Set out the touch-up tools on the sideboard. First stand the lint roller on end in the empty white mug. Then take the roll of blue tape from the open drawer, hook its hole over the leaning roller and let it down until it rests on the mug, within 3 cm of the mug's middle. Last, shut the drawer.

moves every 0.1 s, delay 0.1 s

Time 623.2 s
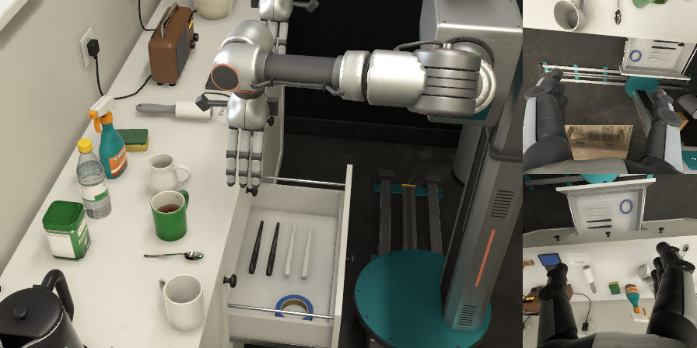C541 R507704604500600500485500401126t500425645i523574647m500574647r477574647e534657685 L493704502500600500514500599126t500576645i523426647m500426647r477426647e568639465

hold
B500502504
B500507514
B500513527
B500519541
B501525552
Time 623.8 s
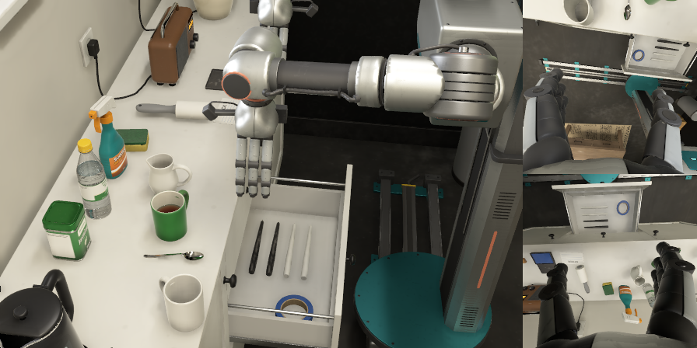C541 R507704591500600500493500400126t500425645i523574647m500574647r477574647e527657673 L501703487500600500506500600126t500576645i523426647m500426647r477426647e578639456

B503530561
B504533568
B506535573
B508535574
B510534573
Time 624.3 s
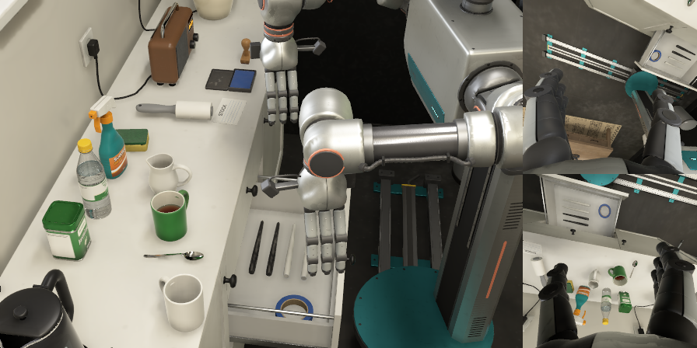C541 R508704546500600500516500401126t500425645i523574647m500574647r477574647e511657636 L526704444500600500483500599126t500576645i523426647m500426647r477426647e605640434

B512531569
B511528562
B510523553
B510518543
B508512531
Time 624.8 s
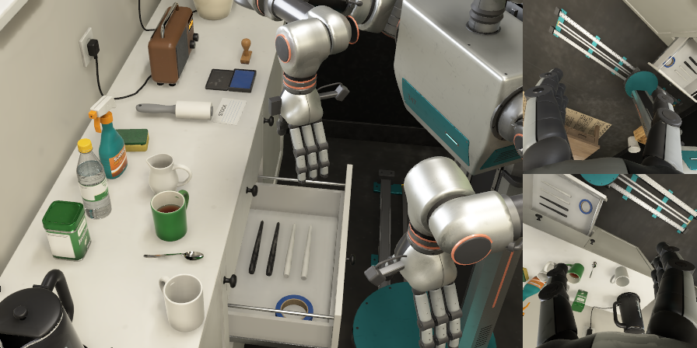C541 R517704503500600501539500408126t500425645i523574647m500574647r477574647e498657589 L559704408500600501460499592126t500576645i523426647m500426647r477426647e639640416

B504506517
hold
hold
hold
hold
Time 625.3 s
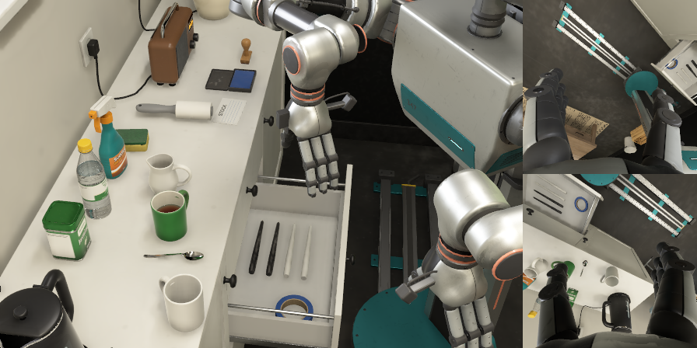C541 R519703496500600500543500410126t500425645i523574647m500574647r477574647e496657578 L565703403500600500456500590126t500576645i523426647m500426647r477426647e647640414

hold
R494505513500501500500t500502500i500498500m500498500r500498500
R488510531500503500500t500507500i500492500m500492500r500492500
R483513543500504500500t500512500i500488500m500488500r500488500
R481514548500505500500t500511500i500489500m500489500r500489500
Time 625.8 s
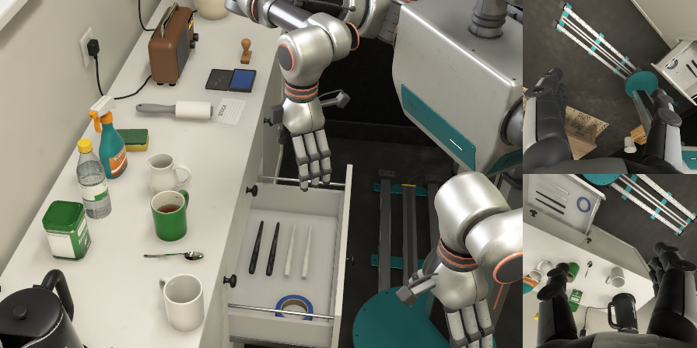C541 R516706504500600500540500409122t500429646i523568647m500568647r477568647e493659584 L565704402500600500456500590126t500576645i523426647m500426647r477426647e647640414

R480515549500505500500t500509499i500489499m500489499r500489499e489508550
R480516548501505500500t500507499i500489499m500489499r500489499
R481516548501505499500t500506500i500489500m500489500r500489500
R481516548501505499500t500506500i500488500m500488500r500488500
R480515549501505500500t500507500i500487500m500487500r500487500
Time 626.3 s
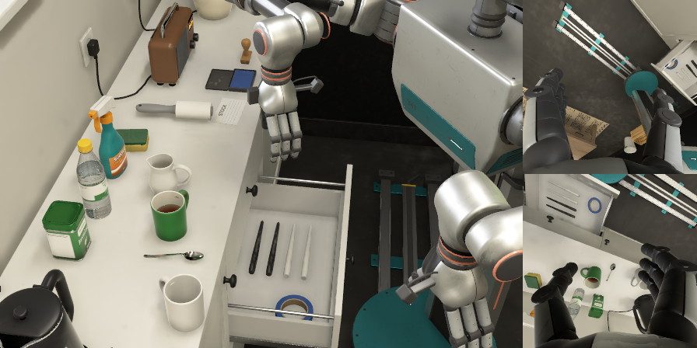C541 R505715531500600499531499405092t500441645i523551646m500551646r477551646e488665612 L565704403500600500456500590126t500576645i523426647m500426647r477426647e647640414

R480516549501505500500t500509500
R480516548501505500500t500510500i500495500m500495500r500495500e509511552
R480515548501504500500t500510499i500497500m500497500r500497500
R480515548501504500500t500510499
R479516548501505500500t500501500i500497500m500497500r500497500
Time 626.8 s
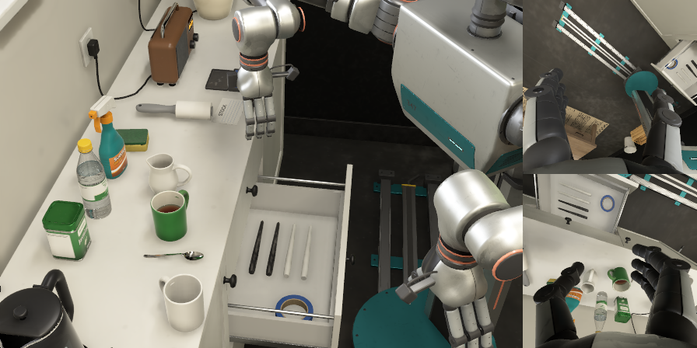C541 R494723558500600500523500403070t500452645i523540646m500540646r477540646e491673641 L565704403500600500456500590126t500576645i523426647m500426647r477426647e647640414

R478516548500505500500t500510500i500493500m500493500r500493500
R476516547500505500500t500504500i500500501m500500501r500500501
R475515546501505501500t500509500i500497500m500497500r500497500
R475515545501504501500t500501500i500503500m500503500r500503500e523508533
R474515545501504500500
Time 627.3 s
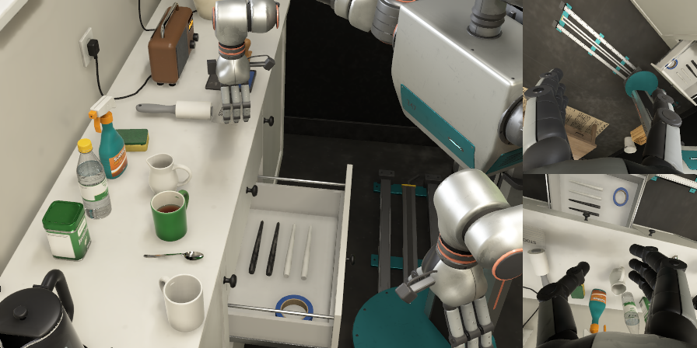C541 R481732584500600500514500401058t500461645i523536647m500536647r477536647e503681665 L565704403500600500456500590126t500576645i523426647m500426647r477426647e647640414

R473516544501504500500
R471516544500505501500
R470516543500505501500
R470516543501504501500
R469515542501504501500
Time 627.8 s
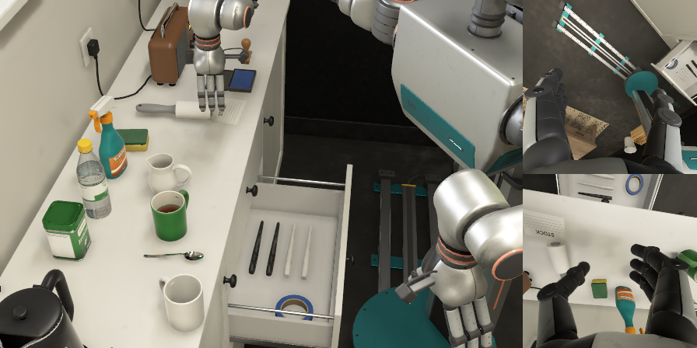C541 R466741609501600500506500400061t500460645i523538647m500538647r477538647e514686678 L565704403500600500456500590126t500576645i523426647m500426647r477426647e647640414

R468515541500504501500
R467515541500504501500
R467516541501504501500
R468516540501504500500e499500500
R469517539500504501500e496500498
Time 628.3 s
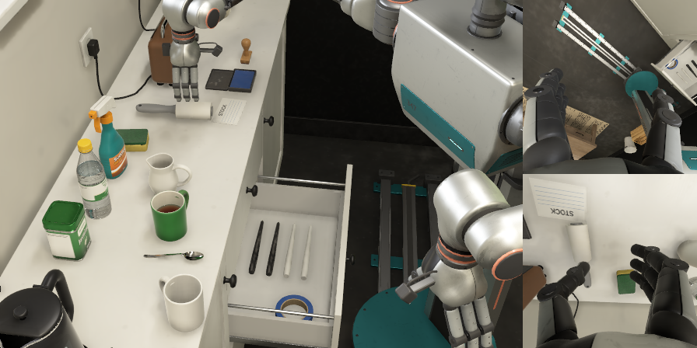C541 R449750632501600500498500400061t500460645i523538647m500538647r477538647e518688682 L565704403500600500456500590126t500576645i523426647m500426647r477426647e647640414

R471519537500503501500e495502496
R476522531501503501500e493504494
R481523523
R487522516501502501500
R492519510
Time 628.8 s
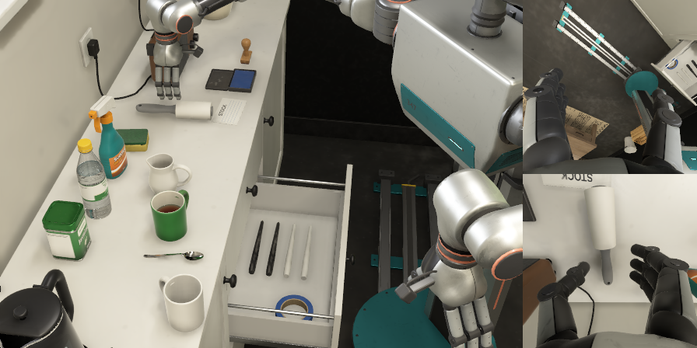C541 R436761650501600500493500400061t500460645i523538647m500538647r477538647e515690679 L565704403500600500456500590126t500576645i523426647m500426647r477426647e647639414

R496511504
hold
hold
hold
hold
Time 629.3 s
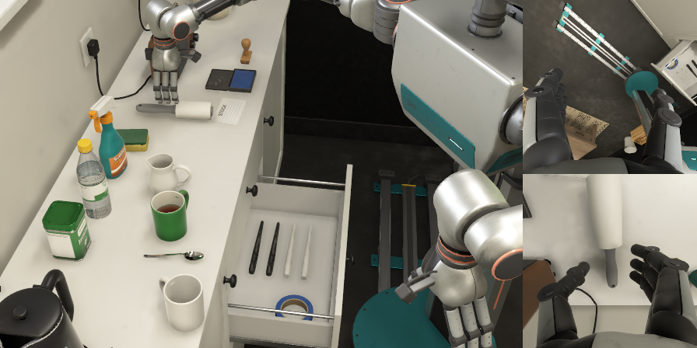C541 R434765652500600501492501400061t500460645i523538647m500538647r477538647e514691678 L565704403500600500456500590126t500576645i523426647m500426647r477426647e647639414

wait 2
R491511500t500505500i500495500m500495500r500495500
R484522500
R484527500t500505500i500495500m500495500r500495500
R489526501t500505500i500495500m500495500r500495500
R494521501t500505500i500495500m500495500r500495500
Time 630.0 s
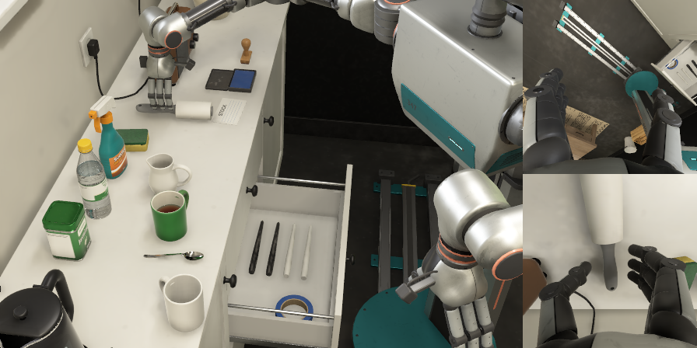C541 R429773652501600500492500400053t500464645i523534647m500534647r477534647e509694673 L565704403500600500456500590126t500576645i523426647m500426647r477426647e647639414

R498515500t500505500i500495500m500495500r500495500
R500508500t500505500i500495500m500495500r500495500
Rt500505500i500495500m500495500r500495500
Rt500505500i500495500m500495500r500495500
Rt500505500i500495500m500495500r500495500
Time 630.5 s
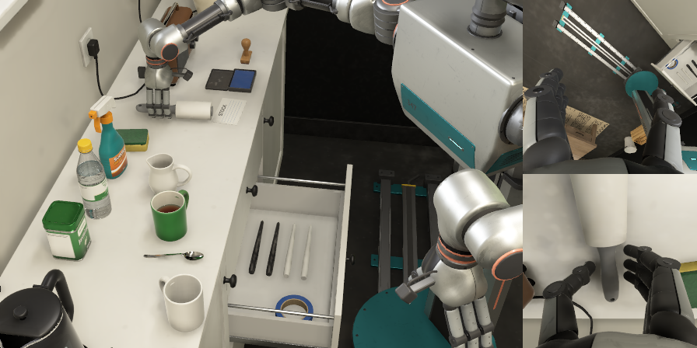C541 R428780652500600501492501400040t500470645i523528647m500528647r477528647e507696671 L565704403500600500456500590126t500576645i523426647m500426647r477426647e647639414

Rt500505500i500495500m500495500r500495500
Rt500505500i500495500m500495500r500495500
Rt500505500i500495500m500495500r500495500
Rt500505500i500495500m500495500r500495500
Rt500505500i500495500m500495500r500495500
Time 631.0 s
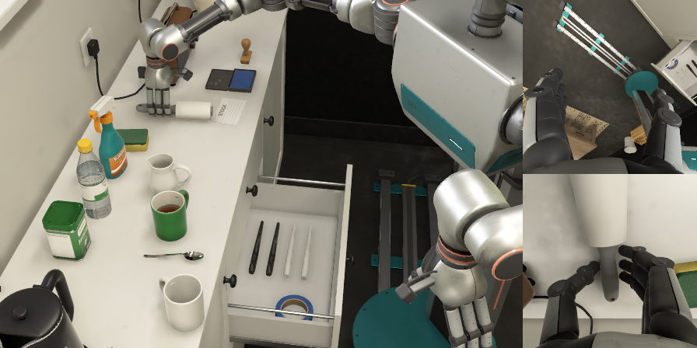C541 R428780652500600501492501400026t500476645i523521647m500521647r477521647e507696671 L565704403500600500456500590126t500576645i523426647m500426647r477426647e647639414

Rt500500499i500495500m500495500r500499500
Ri500495500m500495500
Rt500508498i500497499m500497499r500496499
Rt500520493i500493497m500493497r500490497
Rt500529488i500489495m500489495r500485495
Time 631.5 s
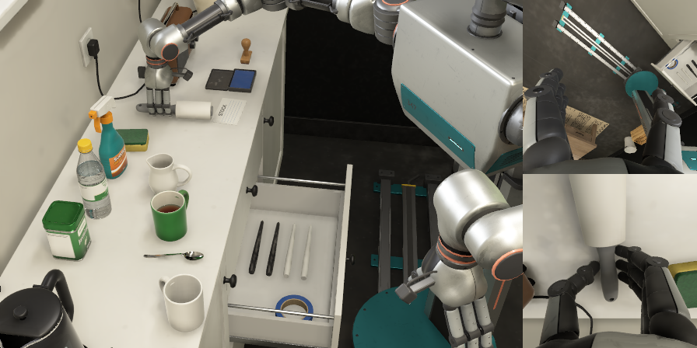C541 R428780652500600501492501400022t500476645i523515647m500516647r477519647e507696671 L565704403500600500456500590126t500576645i523426647m500426647r477426647e647639414

Rt500529486i500487494m500486494r500484494
Ri500486494m500485494r500483493
hold
hold
Rr500483494
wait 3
R500483501
R500465501
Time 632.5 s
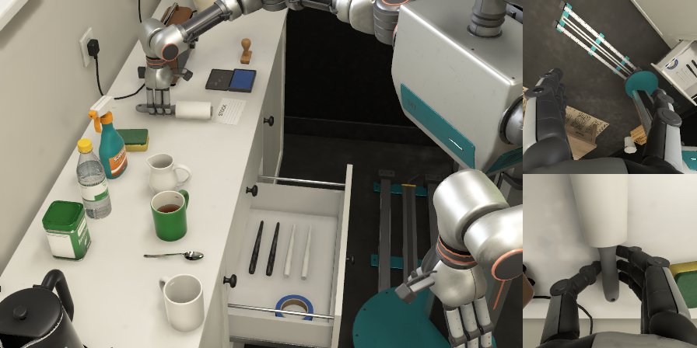C541 R428779652500600501492501400018t500480645i523516646m500516647r477518647e507696671 L565704403500600500456500590126t500576645i523426647m500426647r477426647e647639414

R501453500e506484508
R501447499e504483506
R501446496500499500500e503485505
R503448490500499501500
R508456476500498503500
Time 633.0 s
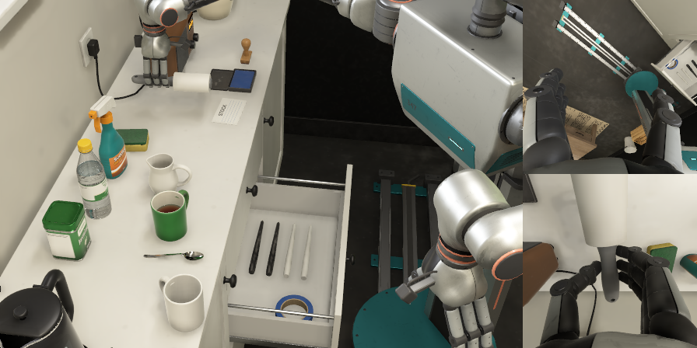C541 R428753651499600501493500400018t500480645i523516646m500516647r477518647e511689675 L565704403500600500456500590126t500576645i523426647m500426647r477426647e647639414

R513466463500496506500
R516475455500496507500
R518480451500496508500
R518483451500495508500
R517484451499495508500
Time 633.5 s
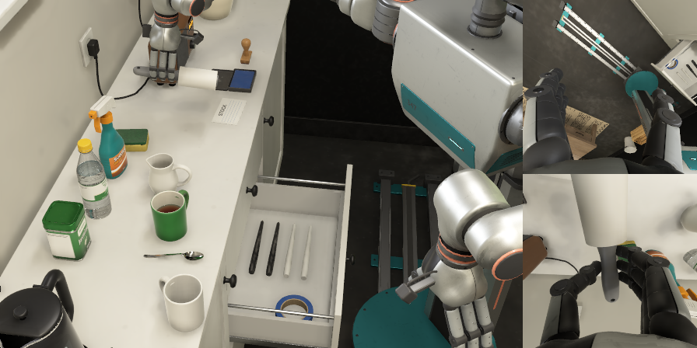C541 R436737629485599501500501400018t500480645i523516646m500516647r477518647e514686678 L565704403500600500456500590126t500576645i523426647m500426647r477426647e647639414

R517484450499495508500e495493494
R518484450499495508500
R517484450499495509500
R516486449499494510500
R514487449498494510500
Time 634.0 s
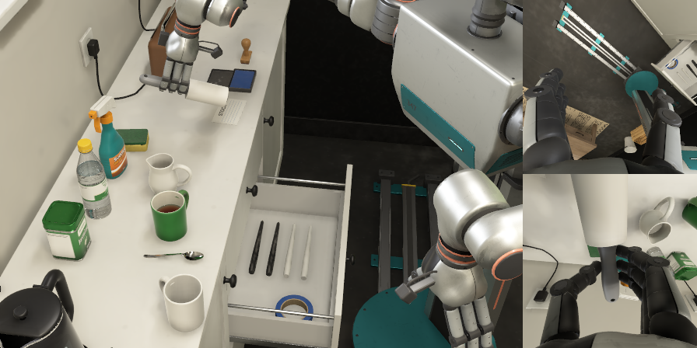C541 R444728601468595498509501400018t500480645i523516646m500516647r477518647e511684675 L565704403500600500456500590126t500576645i523426647m500426647r477426647e647640414

R513488449498494510500
R513489448498494511500
R512490448497493511500e482497474
R511491448497493512500e482498473
R511492447496493513500e482499470
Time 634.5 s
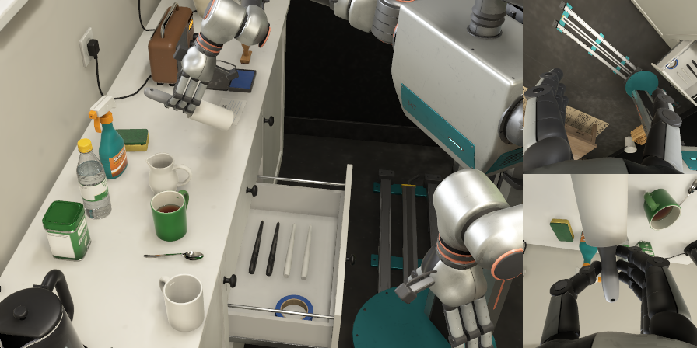C541 R451722573449586490520501402018t500480645i523516646m500516647r477518647e501683663 L565704403500600500456500590126t500576645i523426647m500426647r477426647e647639414

R510494447496493513500e482502468
R508494447496492513500e483502466
R508495447495492513500
R507495447495492513500
R506497447494492514500
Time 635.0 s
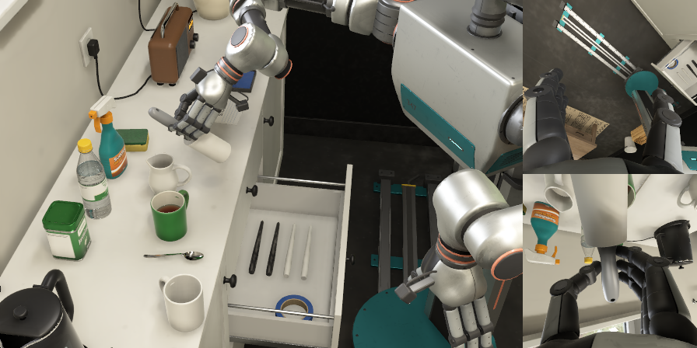C541 R455718540431567474535500406018t500480645i523516646m500516647r477518647e490684640 L565704403500600500456500590126t500576645i523426647m500426647r477426647e647639414

R505498447494492514500
R505498447493492514500e491511462
R505499447493492514500e494512463 Le500500500
R504498447493491514500e496514464
R504499448492491514500e498516465
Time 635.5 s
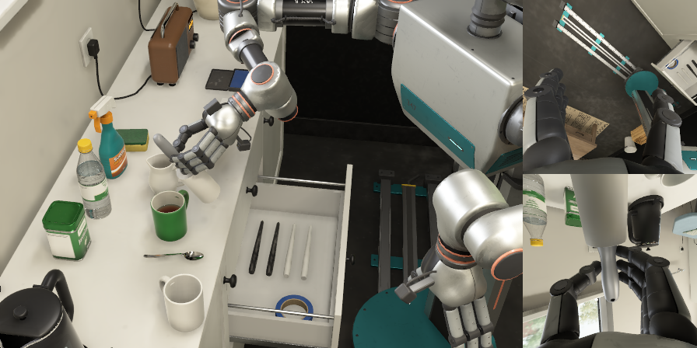C541 R458716513422546458547500412018t500480645i523516646m500516647r477518647e486690622 L565704403500600500456500590126t500576645i523426647m500426647r477426647e647639414

R503499448491492514500e500517464
R503499447491492513500e502517463
R503499448491491513500e503515466
R503501451491492513500
R502507458491493511500
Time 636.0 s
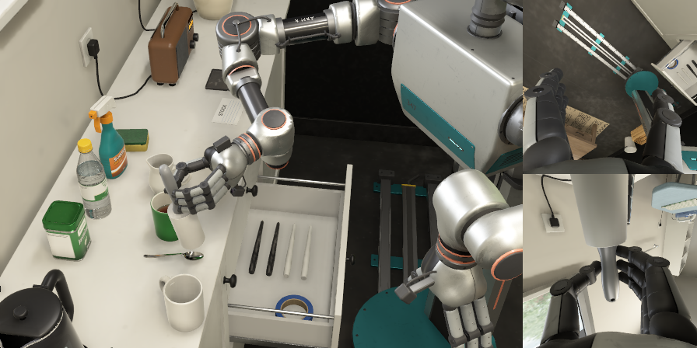C541 R460715483421518441560500420018t500480645i523516646m500516647r477518647e486698602 L565704403500600500456500590126t500576645i523426647m500426647r477426647e647639414

R501513468492493509500
R500519481495495507500
R499521492497496505500e504514497
R499514499498498503500
hold
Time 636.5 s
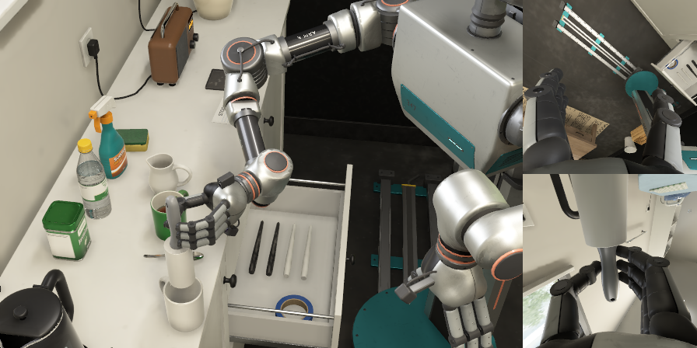C541 R461723471426501433567500426018t500480645i523516646m500516647r477518647e489708591 L565704403500600500456500590126t500576645i523426647m500426647r477426647e647639414

hold
R499500500
hold
hold
Rt500527487r500482493
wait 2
R500509499
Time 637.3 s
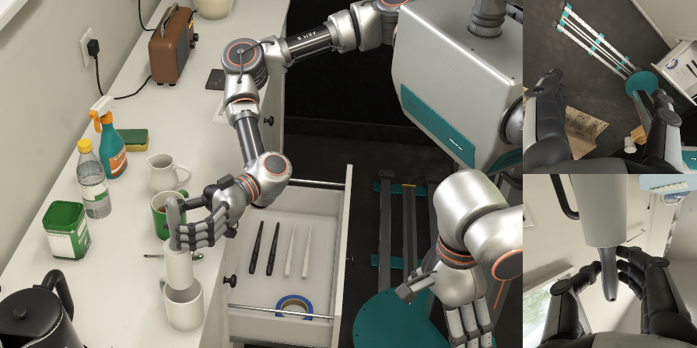C541 R461723471426500433567500426018t500480645i523516646m500516647r477518647e489709591 L565704403500600500456500590126t500576645i523426647m500426647r477426647e647639414

R501520498
R501530498
R500535499e506517496
R500537500e507518496
R501535500e507517497
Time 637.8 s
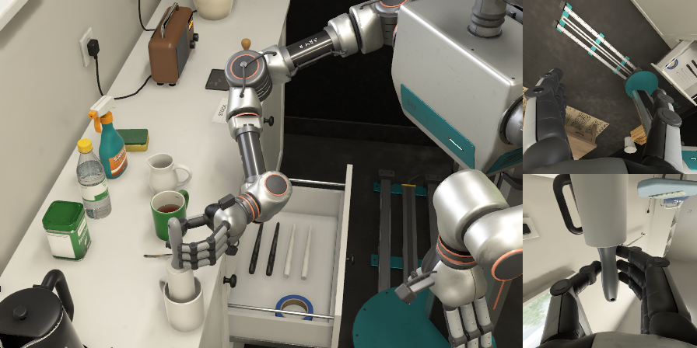C541 R461737470426500433567500426018t500480645i523516646m500516647r477518647e492716590 L565704403500600500456500590126t500576645i523426647m500426647r477426647e647639414

R501530500e507516497
R500524500e505511498
R500518501500500499500
R500513500
R500507500
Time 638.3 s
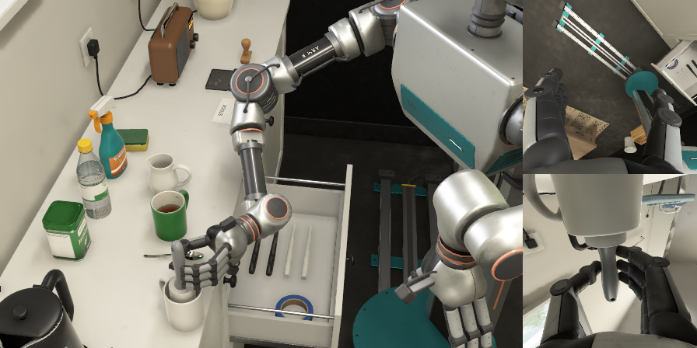C541 R461751470426500433567500426018t500480645i523516646m500516647r477518647e495723588 L565704403500600500456500590126t500576645i523426647m500426647r477426647e647639414

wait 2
R500502500
Rt500522491i500487495m500487495r500488496
Rt500513497i500496500m500494499r500497500
Rt500492505i500514504m500517505r500531505
Rt500463506i500540505m500535505r500561497
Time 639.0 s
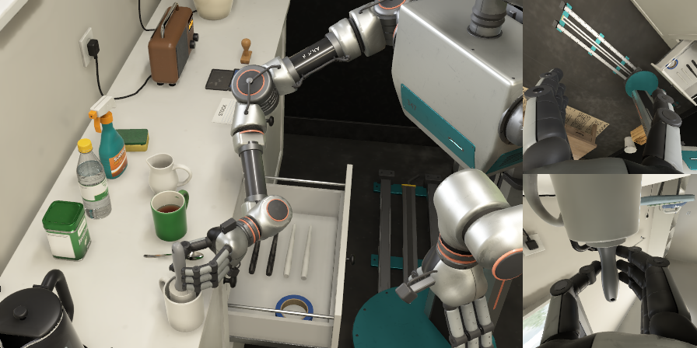C541 R461752470426500433567500426021t500480646i523518648m500519648r477523649e495724588 L565704403500600500456500590126t500576645i523426647m500426647r477426647e647639414

Rt500452502i500545502m500552500r500572486
Rt500456498i500543496m500542496r500551484
Rt500471494i500527494m500528494r500526487
Rt500483495m500512496r500513491
Rr500510492
